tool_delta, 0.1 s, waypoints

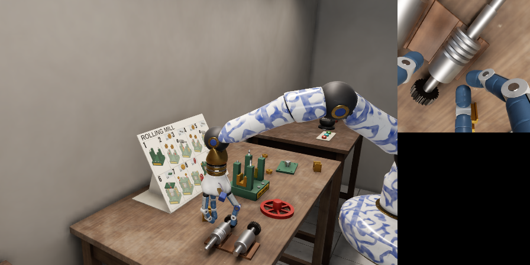R 57 529 874, 1 100 -1, -93 1 37, 37, tips 0 -56 147, 10 6 146, -10 6 147. Base. Camera 1402, 0 28 96, 100 -1 0

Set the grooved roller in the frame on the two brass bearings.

R500505539500500501501t500499500i500501501m500500500 B500500500
